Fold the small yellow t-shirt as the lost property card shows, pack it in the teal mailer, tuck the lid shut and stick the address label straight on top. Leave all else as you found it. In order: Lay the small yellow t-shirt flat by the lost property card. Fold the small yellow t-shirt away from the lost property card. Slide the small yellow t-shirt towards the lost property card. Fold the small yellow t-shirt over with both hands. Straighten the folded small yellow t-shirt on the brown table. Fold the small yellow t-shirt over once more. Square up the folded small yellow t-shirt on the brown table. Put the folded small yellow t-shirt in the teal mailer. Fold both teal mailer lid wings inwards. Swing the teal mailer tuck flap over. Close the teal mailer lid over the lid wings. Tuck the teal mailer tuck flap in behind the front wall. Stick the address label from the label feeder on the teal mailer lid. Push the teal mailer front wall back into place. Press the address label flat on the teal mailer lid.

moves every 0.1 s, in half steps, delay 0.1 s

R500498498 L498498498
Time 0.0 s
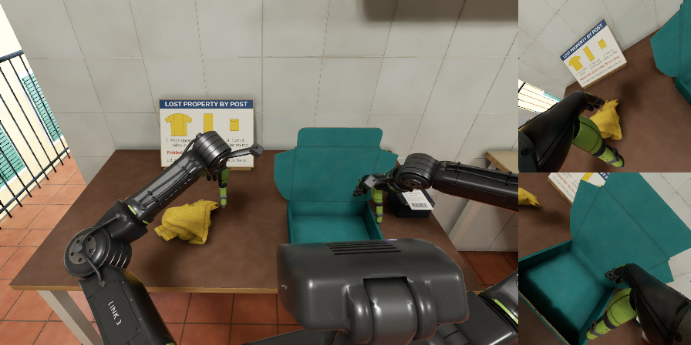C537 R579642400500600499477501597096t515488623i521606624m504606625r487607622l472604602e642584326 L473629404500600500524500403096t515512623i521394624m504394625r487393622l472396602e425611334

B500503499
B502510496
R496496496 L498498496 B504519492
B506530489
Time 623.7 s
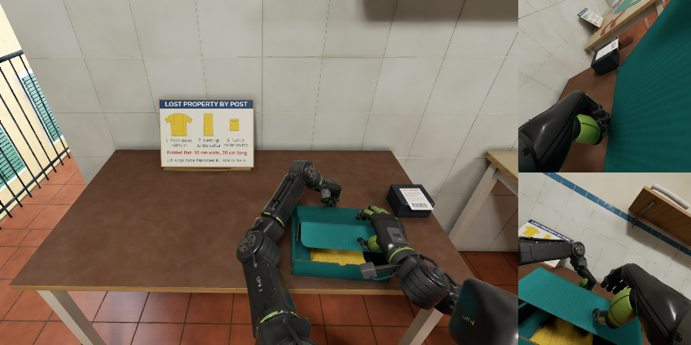C537 R568642376481573566507434575043t515518625i521576626m504576626r487577622l472579609e643658316 L563677436508600504410509458000t514457623i522448626m504450625r488449622l472447609e500649364

R500516498
R500518498504500500500
R500520498504500500500
R502518498504500500500e507510493
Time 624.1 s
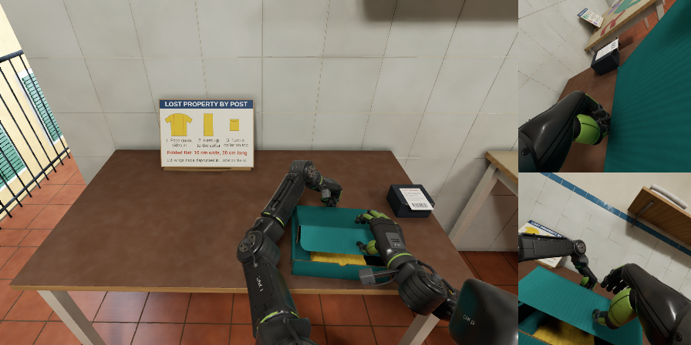C537 R567645376481571567508433573044t515517624i521576626m504576626r487577622l472579609e643661315 L563677436508600504410509458000t514457623i522448626m504450625r488449622l472447609e500649364

R502518500504500500500e507508493
R502518502506502499500e505510493
R502518504
R501518506502500500500
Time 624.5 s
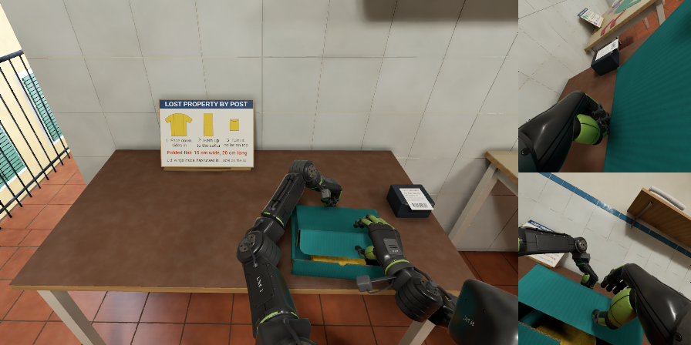C537 R568649376481569570508430571045t515516624i521576626m504576626r487577622l472579609e645663313 L563677436508600504410509458000t514457623i522448626m504450625r488449622l472447609e500649364

R501516508502500500500t499501500
R503516510504500500500 Li499503500
R503514510
R503512510504500500500t500502500
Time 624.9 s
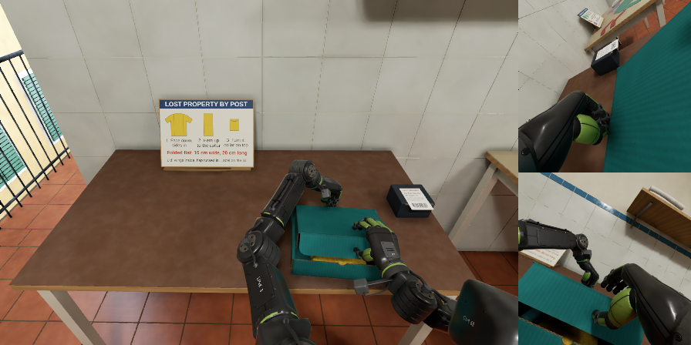C537 R568653378482568571508429570045t515516625i521576626m504576626r487577622l472579609e645666312 L563677436508600504410509458000t514457623i522448626m504450625r488449622l472447609e500649364

R503508510t500503500
R503506508 Lt501498500
Rt500503500
Rt499503499
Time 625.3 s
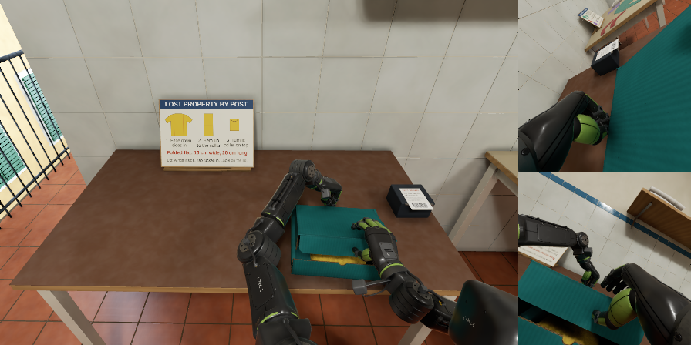C537 R568655380482567572507428569045t515516625i521576626m504576626r487577622l472579609e645667311 L563677436508600504410509458000t514457623i522449626m504450625r488449622l472447609e500649364

hold
Rt499504500
Rt500503500
Rt500503500
hold
Rt500503500
hold
R502500502
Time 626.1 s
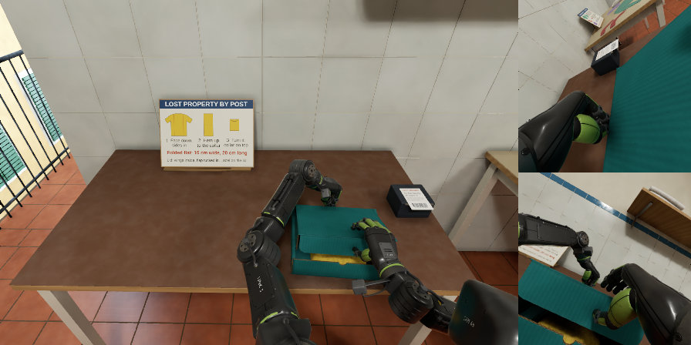C537 R568655380482567572507428569044t515517624i521576626m504576626r487577622l472579609e646667311 L563677436508600504410509458000t514457623i522448626m504450625r488449622l472447609e500649364

R502504504498500500500
R501508506496500500500
R501510506494500503500
R500514504492500503500
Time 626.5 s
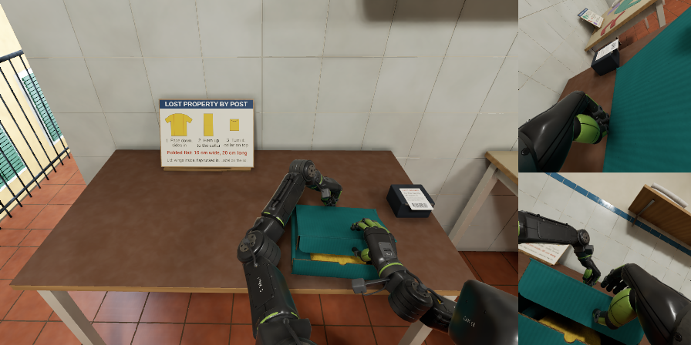C537 R568656380482569570507430571043t515518624i521576626m504576626r487577622l472579609e645667311 L563677436508600504410509458000t514457623i522448626m504450625r488449622l472447609e500649364

R502514504492500501500 Lm499500500
R502514504494500501500
R502514504494500501500
R502514504494500501500 Lt502499499
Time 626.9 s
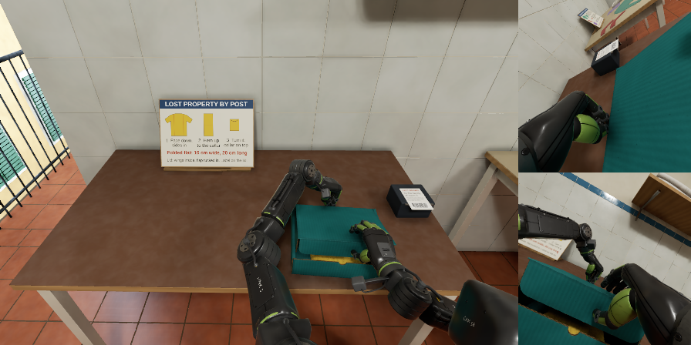C537 R568660381480573566508435575043t515518624i521576626m504576626r487577622l472579609e645668311 L563677436508600504410509458000t513456623i522448626m503449626r488449622l472447609e501649364

R500514504494500501500e500498500 Lt502499499
R500514502496500500500e500498500
R502514502498500500500 Lm501501499
R502514500498502500500 Lt503485494i499510496m501505498
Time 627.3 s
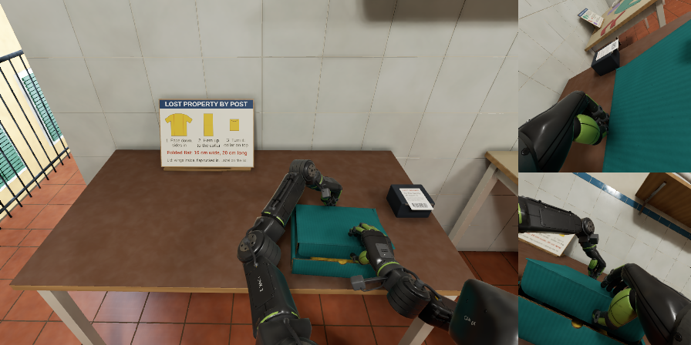C537 R568663381480576562508438578044t515517624i521576626m504576626r487577622l472579609e645668310 L563677436508600504410509458000t513456622i522448626m503449626r488449622l472447609e501649364

R502510500498502500500 Lt504482492i499512495m501506497
R502508500 Lt504478489i498514493m501507496
R502506500500500500500 Lt506469481i496519490m501510494
Rt500505501 Lt506468480i495519490m501511494r500504500l500504500
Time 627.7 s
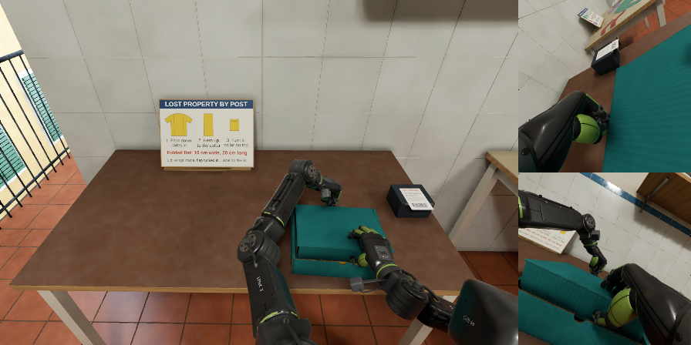C537 R568665381480577561508439579045t515516624i521576626m504577626r487577622l472579609e645669310 L563677437508600504410509458000t514451621i525453624m504450625r488449622l472447609e501649364

Rt500505500 Lt506472482i495516491m501511494r500500499l501500500
Rt500506500m500499499 Lt506475484r500499500l501499500
Li498518491r500498500
Lt507476485i498518490l500499500
